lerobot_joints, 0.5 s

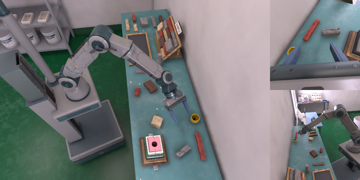R joints 27 35 -10 95 113 -30 99, 542 -467 139, 15 -74 -66, -98 -20 0, 78. Torso joints 438. Base. Camera 192 -749 1019, 18 51 -84, 92 -39 -4
{"j1.pos": 27.0, "j2.pos": 34.9, "j3.pos": -9.6, "j4.pos": 95.0, "j5.pos": 113.4, "j6.pos": -29.6, "j7.pos": 99.4, "grip.pos": 71, "t1.pos": 438.1, "forward.pos": 0.0, "left.pos": 0.0, "turn_left.pos": 0.0}

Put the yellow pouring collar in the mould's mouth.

{"j1.pos": 24.0, "j2.pos": 42.9, "j3.pos": -10.2, "j4.pos": 87.8, "j5.pos": 107.9, "j6.pos": -20.5, "j7.pos": 98.6, "grip.pos": 71, "t1.pos": 438.6, "forward.pos": -0.2, "left.pos": 0.0, "turn_left.pos": 0.0}
